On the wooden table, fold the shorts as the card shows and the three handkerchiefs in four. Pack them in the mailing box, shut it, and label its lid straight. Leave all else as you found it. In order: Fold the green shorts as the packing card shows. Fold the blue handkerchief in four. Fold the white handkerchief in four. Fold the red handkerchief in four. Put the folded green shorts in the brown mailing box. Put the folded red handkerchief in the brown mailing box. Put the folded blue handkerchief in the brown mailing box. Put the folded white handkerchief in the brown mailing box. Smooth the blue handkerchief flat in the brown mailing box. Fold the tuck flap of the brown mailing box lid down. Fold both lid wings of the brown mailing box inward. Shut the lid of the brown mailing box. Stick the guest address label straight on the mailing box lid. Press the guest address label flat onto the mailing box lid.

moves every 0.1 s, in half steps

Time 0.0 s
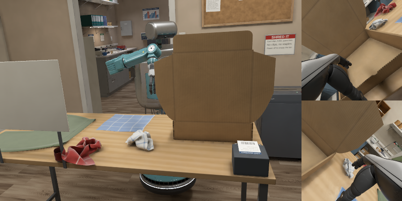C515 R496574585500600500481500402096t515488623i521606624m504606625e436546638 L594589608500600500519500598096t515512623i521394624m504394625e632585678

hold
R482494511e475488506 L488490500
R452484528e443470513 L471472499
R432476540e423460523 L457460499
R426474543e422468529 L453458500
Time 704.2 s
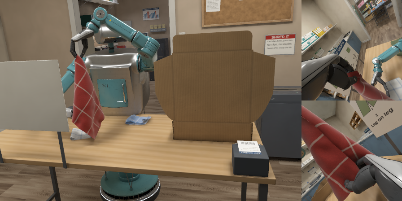C515 R406592563592508538539500408020t516532622i521566624m504569624e330591636 L406522562492600496589509545000t516457622i521443624m504443624e491518580

R500500500t500503500
Ri500498500
Rt500503500i500498500m500498500
Rt499501500
Rt499498501i500500501
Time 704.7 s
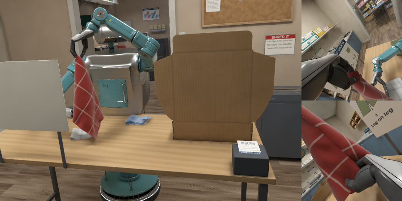C515 R406592563592508538539500408013t516536622i521563624m504565624e330591636 L406522562492600496589509545000t516457622i521443624m504443624e491518580

hold
Rt500497501i500501500
Rt500498501i500501500m500499501
Rt500498501
Rt500498501m500500501
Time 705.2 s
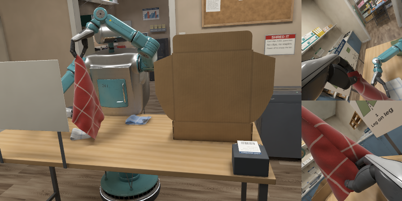C515 R406592563592508538538500408017t515532624i521564625m504564625e330591636 L406522562492600496589509545000t516457622i521443624m504443624e491518580

hold
hold
Rm500499500
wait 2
R498502498
R495502497
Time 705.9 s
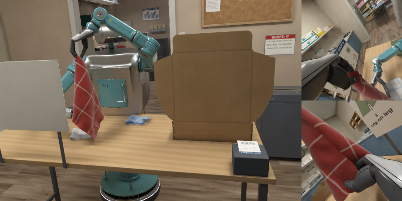C515 R406592563592509538538500408017t515531624i521564625m504563625e330591636 L406522562492600496589509545000t516457622i521443624m504443624e491518580

R493502495
R493502495
R493504495
R495504497
R495502497
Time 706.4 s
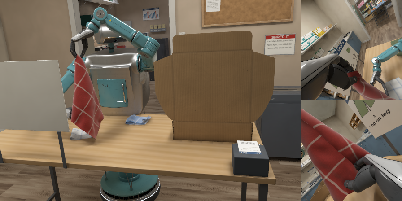C515 R404593562592508538538500408017t515531624i521564625m504563625e331590635 L406522562492600496589509545000t516457622i521443624m504443624e491518580

R493502495
R493504495
R493504497
R495502497
R495502495
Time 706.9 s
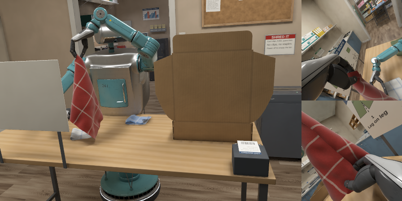C515 R402594561592508538538500408017t515531624i521564625m504563625e331590634 L406522562492600496589509545000t516457622i521443624m504443624e491518580

R493504495
R493504495
hold
hold
hold
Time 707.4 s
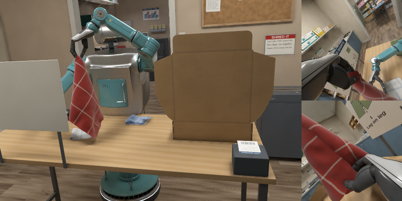C515 R401594560592508538539500408017t515531624i521564625m504563625e332590634 L406522562492600496589509545000t516457622i521443624m504443624e491518580

hold
hold
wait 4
R498500498
R495500497t500499500
R493500497m500501500
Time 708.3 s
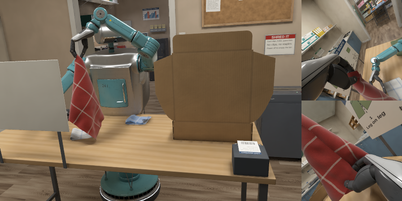C515 R401594560592508538538500408017t515531624i521564625m504563625e332590633 L406522562492600496589509545000t516457622i521443624m504443624e491518580

R493500497t499500500i500499500m500499500
R495500495t500503500
R495498497t500507498i500497499m500497499
Rt501511497i500495499m500496499
R498500500t501508498
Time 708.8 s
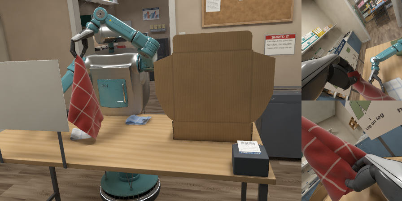C515 R400594559592508538538500408010t515536623i521561624m504561625e332590633 L406522562492600496589509545000t516457622i521443624m504443624e491518580

Rt500504499
Rt500502500i500498500
Rt500502500m500499500
Rt500503500i500498500m500498500
Rt500503499i500498499
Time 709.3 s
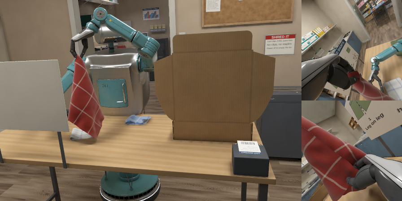C515 R399594559592508538538500408001t516542622i521558624m504558624e332590633 L406522562492600496589509545000t516457622i521443624m504443624e491518580

Rt500503499i500497499m500498499
Rm500498499
Rm500498500
hold
hold
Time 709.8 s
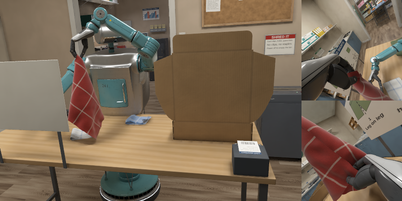C515 R399594559592508538538500408000t516543622i521557624m504556624e332590633 L406522562492600496589509545000t516457622i521443624m504443624e491518580

hold
hold
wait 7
R489496506498504502500e480494511 L502504500
R480490511499510506500 L504506499
R474488516499512506500 L504506499
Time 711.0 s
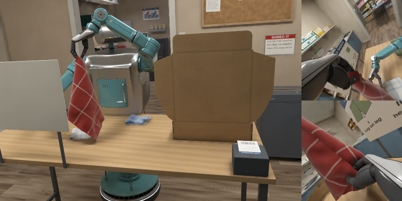C515 R397593560593511534534500406000t516543622i521557624m504555624e328589635 L407523562492600496589509545000t516457622i521443624m504443624e491519580

R475488518499512506500 L504506499
R474488516499512506500 L504506499
R474490514499514506500 L502508500
R474490516499512506500 L502508500
R474488516497512507500 L504506499
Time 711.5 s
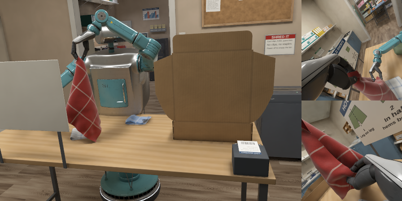C515 R390590564596517523523501403000t516543622i521557624m504555624e319587645 L408525562492600496589509545000t516457622i521443624m504443624e492520579

R474488516497512507500 L504506499
R474488516499512506500 L504506499
R474490516499512506500 L502506500
R476490516499512506500 L504506499
R476488516499512506500 L504506499
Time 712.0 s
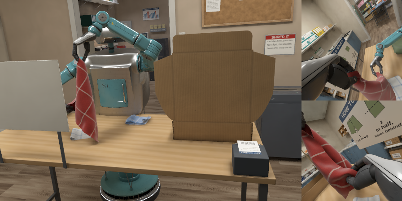C515 R383587568597524511511501401000t516543622i521557624m504555624e311582654 L409526562492600496589509545000t516457622i521443624m504443624e494521579

R476488514499512504500 L504506499
R485494509498508502500
R494498503 L500502500
hold
R500500500
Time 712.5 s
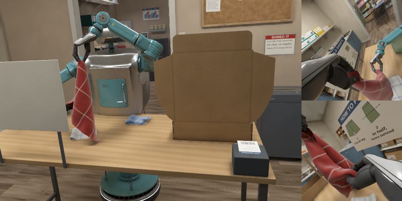C515 R381586569597525506507500400000t516543622i521557624m504555624e308580658 L409527561492600496589509545000t516457622i521443624m504443624e494522579

hold
hold
hold
hold
hold
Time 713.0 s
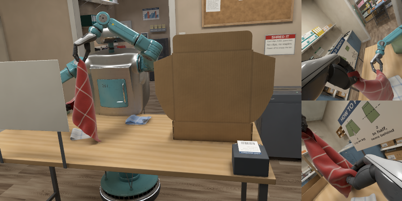C515 R381586569597525506507500400000t516543622i521557624m504555624e308580658 L409527561492600496589509545000t516457622i521443624m504443624e494522579

hold
hold
hold
hold
hold
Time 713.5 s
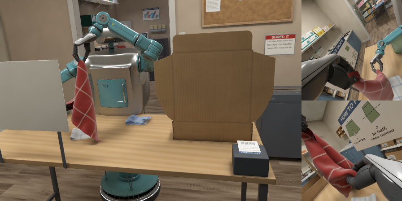C515 R381586569597525506507500400000t516543622i521557624m504555624e308580658 L409527562492600496589509545000t516457622i521443624m504443624e494522579

hold
hold
hold
hold
hold
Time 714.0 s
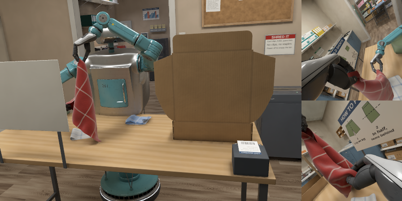C515 R381586569597525506507500400000t516543622i521557624m504555624e308580658 L409527562492600496589509545000t516457622i521443624m504443624e494522579

hold
hold
hold
hold
R494490503500500510500 L508500499503496504500
R487478504499502518500e478454502 L516500499505492505500
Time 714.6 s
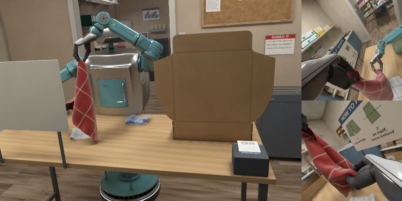C515 R380586570596528506507500400000t516543622i521557624m504555624e307579658 L409527561491600497588509546000t516457622i521443624m504443624e495522579

R485472505500502522500 L522500498505492507500
R485474505500502522500 L522500498505492507500
R485474507500500522500 L522500498505490507500
R485474507500500522500 L520500499505490507500
R487474506500502522500 L520500499505492505500
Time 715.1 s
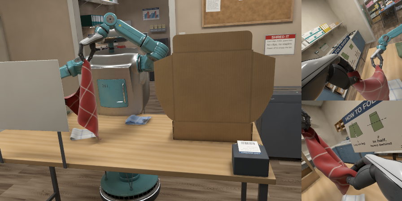C515 R375579571587549505505500400000t516543622i521557624m504555624e302566659 L415527561484599501583513554000t516457622i521443624m504443624e502525579

R487476504500502522500 L520502499505492505500
R487472504500500522500 L520502497505492507500
R487470504502500522500 L518504497505492507500
R488468504500502522500 L518504497505490507500
R490470504500502522500 L516504497505490505500e527506506
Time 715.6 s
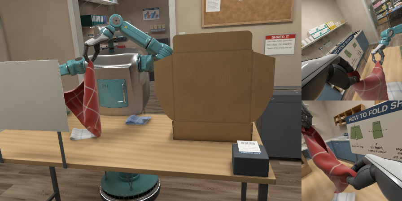C515 R371572572576565503503501400000t516543622i521557624m504555624e301558658 L420528561478597504577516561000t516457622i521443624m504443624e508527579

R490470504500500522500 L516504497505492505500
R490470504500500522500 L516506497505492507500
R490470504500500522500 L516506497505492507500
R491470506500502522500 L518506497505490507500
R493468505500502522500 L516506499505490507500
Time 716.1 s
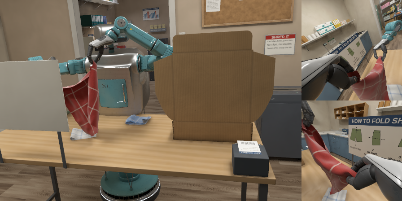C515 R369565573562578503502501400000t516543622i521557624m504555624e301552655 L424529560472596506572517567000t516457622i521443624m504443624e514530581

R494468503500500522500 L514508498505492507500
R496468503500500522500 L512508498505492505500
R494468503500502522500 L512508498505492505500
R494466503500502522500e508464485 L510508500505492507500
R494466503500500522500 L512508498505490507500
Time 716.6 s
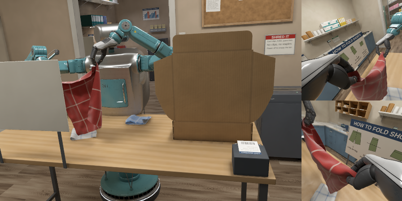C515 R366556574543590501501501400000t516543622i521557624m504555624e303544650 L427531560465593508564518574000t516457622i521443624m504443624e519533582

R496466503500500522500 L512508498505490507500
R496468503500502522500 L512510498505492507500
R498468502500502522500 L510510500505492507500
R500466502500500522500 L508510501507492507500
R500466502500500522500 L506510501505492505500
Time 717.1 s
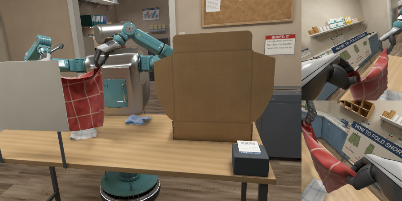C515 R365548574526597501500501400000t516543622i521557624m504555624e306535645 L429534560458590509558518580000t516457622i521443624m504443624e524536584

R500466502500502522500 L506512499505490505500
R502466502500502522500 L506512499505490507500
R502466502500502522500 L506510499505492507500
R502468502500502522500 L506510501505492507500
R500470502501500520500 L506510501505492505500
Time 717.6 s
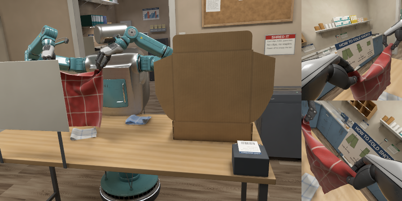C515 R364539575504600500498500400000t516543622i521557624m504555624e312526640 L431537560452587510549517585000t516457622i521443624m504443624e527538586

R500480502500500512500 L502506500503494504500
R500492500 L500502500
hold
hold
hold
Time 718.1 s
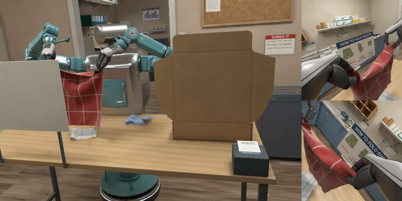C515 R364537575500600500498500400000t516543622i521557624m504555624e313524639 L431537560451586510547517586000t516457622i521443624m504443624e528539586

hold
hold
hold
hold
hold
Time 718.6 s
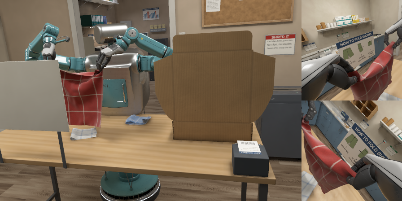C515 R364537575500600500498500400000t516543622i521557624m504555624e313524639 L431537560451586509547517586000t516457622i521443624m504443624e528539586

hold
hold
hold
hold
hold
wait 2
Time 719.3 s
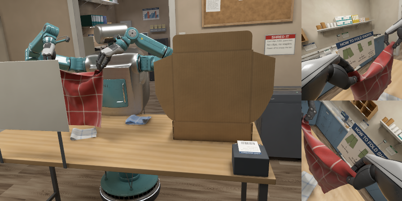C515 R364537575500600500498500400000t516543622i521557624m504555624e313524639 L431537560451586509547517586000t516457622i521443624m504443624e528539586

R498502500506502499500 L502502498507498495500
R498506500510506498500 L501506496514494490500
R496508501512506498500 L501508494516492487500
R496508503512506498500 L501508494516492487500
R496508503514506498500 L503506495516494487500
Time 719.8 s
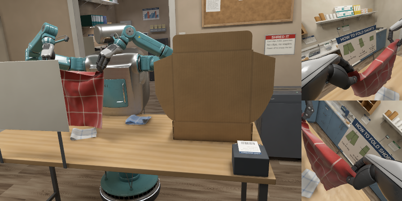C515 R364538575502600507495507400000t516543622i521557624m504555624e315524637 L431539559456588516544506590000t516457622i521443624m504443624e524537584

R496508501512506498500 L502506498516494487500
L502506498
R498502500502502500500 L500502498503498495500
R500500502
L500500500500500500500
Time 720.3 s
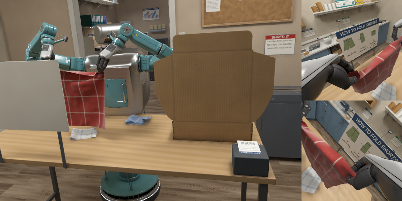C515 R363540576503599513491514401000t516543622i521557624m504555624e315523636 L432540559462590523541494591000t516457622i521443624m504443624e521535583

hold
hold
hold
B498499500
B491498500
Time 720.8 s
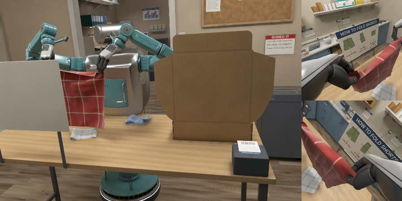C515 R363540576503599513491514401000t516543622i521557624m504555624e315523637 L432540559462590523541494591000t516457622i521443624m504443624e521535583

B480496500
B469493500
B460491500
B453489500
B447487500
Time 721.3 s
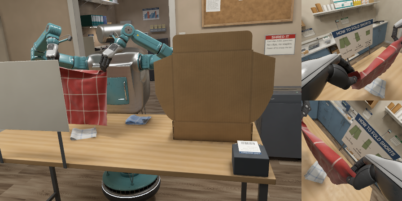C515 R364540595503599513491514401000t516543622i521557624m504555624e316523655 L433540577462590523541494591000t516457622i521443624m504443624e522535602

B442486500
B439486500
B437486500
B437486500
B439486500
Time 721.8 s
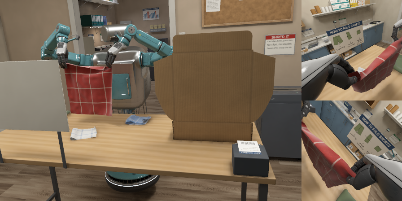C515 R365540630503599513491513401000t516543622i521557624m504555624e317523690 L434540613462590523541494591000t516457622i521443624m504443624e523535637

B443486500
B448488500
B455490500
B463491500
B471493500
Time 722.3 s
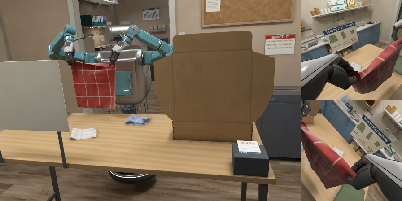C515 R366539659503599513491513401000t516543622i521557624m504555624e318523719 L435540642462590522541495591000t516457622i521443624m504443624e524535665

B481496500
B491498500
hold
hold
hold
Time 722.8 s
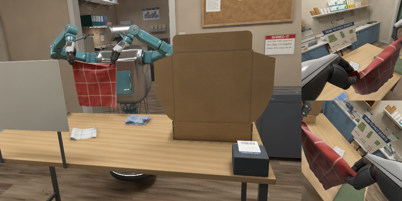C515 R366540664503599513491514401000t516543622i521557624m504555624e318524724 L435540646462590523541494591000t516457622i521443624m504443624e524535671

hold
hold
hold
hold
hold
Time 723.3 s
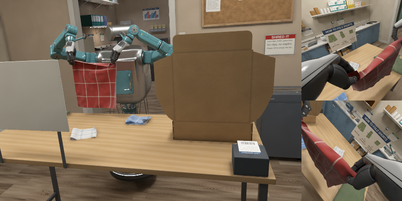C515 R366540664503599513491513401000t516543622i521557624m504555624e318523724 L435540646462590523541494591000t516457622i521443624m504443624e524535671

hold
hold
hold
hold
hold
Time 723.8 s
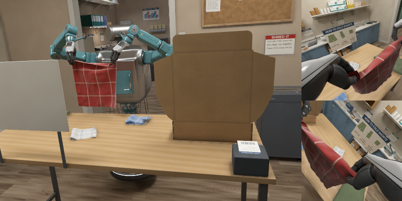C515 R366540664503599513491513401000t516543622i521557624m504555624e318523724 L435540647462590523541494591000t516457622i521443624m504443624e524535671

hold
hold
hold
hold
hold
